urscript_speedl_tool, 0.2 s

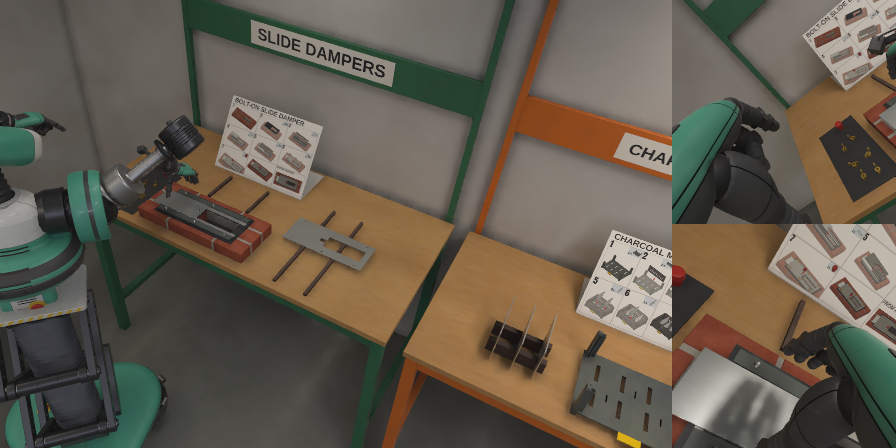R -472 1266 1608, -12 99 5, 47 2 88, 96, tips 15 -8 124, 21 102 125, 4 103 125, -13 103 121, -27 98 105. L -827 1026 1494, 19 94 28, -52 34 -78, 72, tips 15 12 123, 15 -106 124, 6 -43 74, -10 -40 66, -22 -39 59. Base. Camera 1397, 5 66 75, 100 -8 0

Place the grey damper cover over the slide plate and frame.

speedl(in_tool([0.000, 0.000, 0.000, 0.00, 0.00, 0.00]), a=5) # right
rq_move(0) # right
set_thumb([0.000, 0.000, 0.000]) # right
set_index([0.000, 0.000, 0.000]) # right
set_middle([0.000, 0.000, 0.000]) # right
set_ring([0.000, 0.000, 0.000]) # right
set_little([0.000, 0.000, 0.000]) # right
speedl(in_tool([-0.001, 0.001, -0.001, 0.00, 0.00, 0.00]), a=5) # left
rq_move(65) # left
set_thumb([0.000, 0.000, 0.000]) # left
set_index([0.000, 0.000, 0.000]) # left
set_middle([0.000, 0.000, 0.000]) # left
set_ring([0.000, 0.000, 0.000]) # left
set_little([0.000, 0.000, 0.000]) # left
set_base([0.005, -0.042, -0.08])
